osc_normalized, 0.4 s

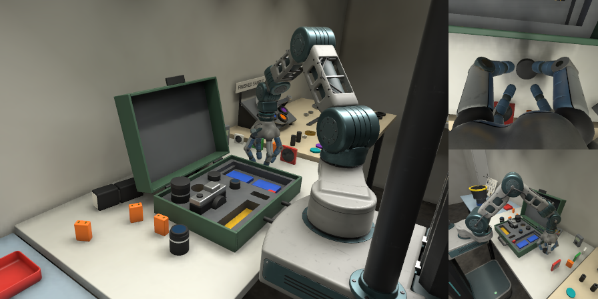R 462 -386 42, -1 0 -100, 76 -65 -1, 54, tips 0 -37 158, 36 0 157, 0 36 158, -37 0 158. Base. Camera -92 680 563, 53 -76 -38, -81 -58 4

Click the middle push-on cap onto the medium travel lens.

[0.021, 0.022, -0.029, 0.000, 0.000, 0.000, 0.33, 0.000, 0.000, 0.000, 0.000, 0.000, 0.000, 0.000, 0.000, 0.000, 0.000, 0.000, 0.000, 0.000, 0.000, 0.000]
